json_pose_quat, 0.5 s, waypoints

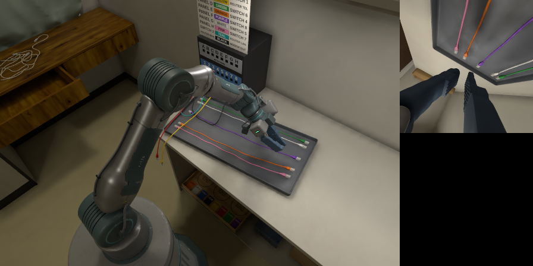R 648 -179 869, 16 -69 -70, 91 38 -16, 16. Base. Camera 61 -424 1681, 40 50 -77, 70 -71 -9
{"arm": {"position": [0.648, -0.179, 0.869], "rotation": [0.273, 0.486, 0.784, -0.274], "gripper": 0.016}, "base": [0.000, 0.000, 0.000]}

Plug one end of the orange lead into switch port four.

{"arm": {"position": [0.650, -0.242, 0.812], "rotation": [0.403, 0.553, 0.681, -0.260]}}
